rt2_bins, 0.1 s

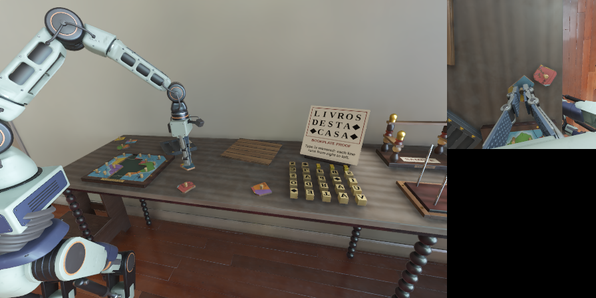R 243 -492 87, 0 -1 -100, -98 18 0, 11. Base. Camera -556 -602 488, 91 -5 -42, -9 -99 -7

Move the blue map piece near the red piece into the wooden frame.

0 136 139 129 128 128 151 243 128 128 128
